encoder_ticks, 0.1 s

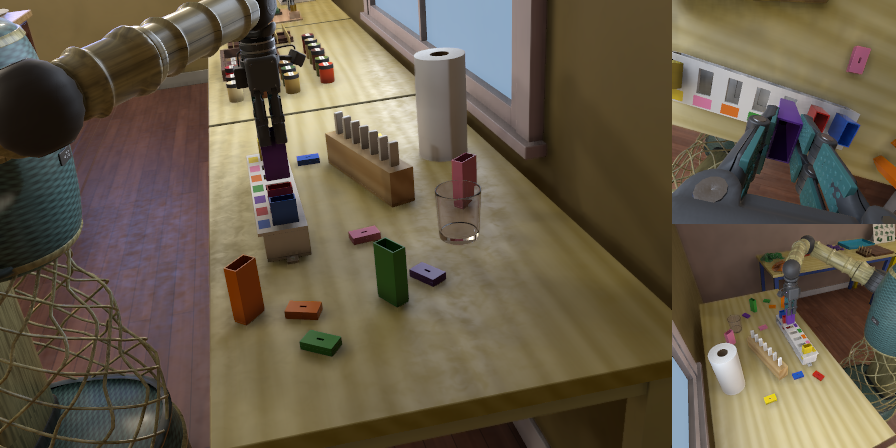R joints 112 46 82 113 107 91 -124, 655 -148 187, 1 1 -100, 17 -99 -1, 24. Torso joints 554. Camera 801 -1383 604, -3 89 -45, 99 -2 -11
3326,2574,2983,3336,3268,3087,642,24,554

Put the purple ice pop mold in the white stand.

3309,2587,2979,3348,3249,3082,647,20,555
